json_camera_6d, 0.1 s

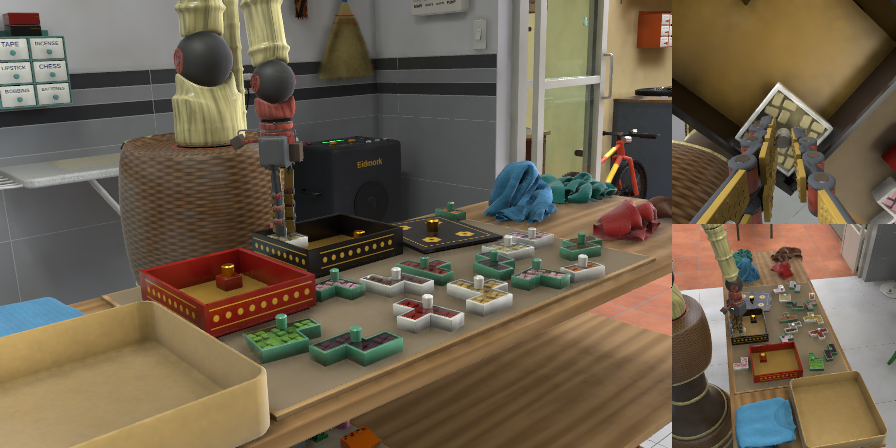R -107 1 1347, 4 97 25, -18 25 -95, 13. Base. Camera 398, -4 -97 -24
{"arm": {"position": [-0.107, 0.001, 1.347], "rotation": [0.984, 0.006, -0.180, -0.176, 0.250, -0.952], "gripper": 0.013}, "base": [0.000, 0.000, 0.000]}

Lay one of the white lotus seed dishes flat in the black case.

{"arm": {"position": [-0.108, 0.009, 1.349], "rotation": [0.984, 0.005, -0.180, -0.176, 0.249, -0.952], "gripper": 0.000}, "base": [0.000, 0.000, 0.000]}
